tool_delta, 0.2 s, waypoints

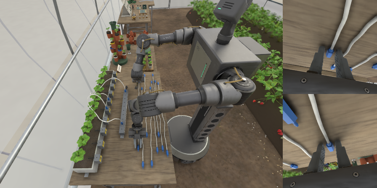R -59 869 929, 0 82 57, -100 0 0, 23. L -58 869 306, 0 82 -57, 100 0 0, 23. Base. Camera 884, -3 75 66, 100 4 0

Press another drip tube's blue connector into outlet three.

R500500500500500500477 L500500500500500500477 B500500500
